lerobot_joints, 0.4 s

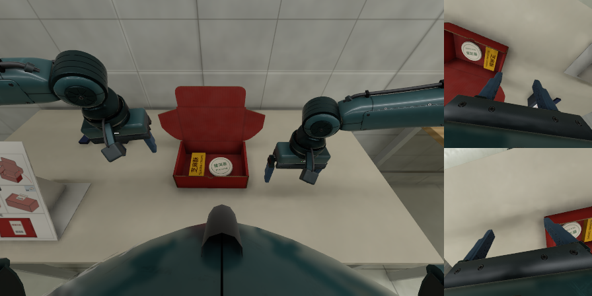R joints 105 47 -119 122 89 -69 73, 373 -183 153, 0 1 -100, 1 100 1, 104. L joints 112 56 -110 128 86 -79 80, 400 209 242, 23 3 -97, -14 99 0, 64. Torso joints 443. Base. Head 0 48. Camera 108 0 569, 67 0 -74, 0 -100 0
{"right_j1.pos": 105.2, "right_j2.pos": 47.5, "right_j3.pos": -119.4, "right_j4.pos": 122.2, "right_j5.pos": 89.2, "right_j6.pos": -68.7, "right_j7.pos": 72.6, "right_grip.pos": 95, "left_j1.pos": 112.5, "left_j2.pos": 55.6, "left_j3.pos": -109.8, "left_j4.pos": 127.7, "left_j5.pos": 86.3, "left_j6.pos": -78.9, "left_j7.pos": 79.8, "left_grip.pos": 58, "t1.pos": 443.3, "forward.pos": 0.0, "left.pos": 0.0, "turn_left.pos": 0.0, "pan.pos": 0.0, "tilt.pos": 48.0}

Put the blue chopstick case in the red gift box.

{"right_j1.pos": 105.2, "right_j2.pos": 47.5, "right_j3.pos": -119.4, "right_j4.pos": 122.3, "right_j5.pos": 89.2, "right_j6.pos": -68.7, "right_j7.pos": 72.7, "right_grip.pos": 95, "left_j1.pos": 112.5, "left_j2.pos": 55.7, "left_j3.pos": -109.8, "left_j4.pos": 127.7, "left_j5.pos": 86.3, "left_j6.pos": -78.8, "left_j7.pos": 79.8, "left_grip.pos": 58, "t1.pos": 443.3, "forward.pos": -3.2, "left.pos": 40.7, "turn_left.pos": -2.0, "pan.pos": -0.1, "tilt.pos": 48.0}
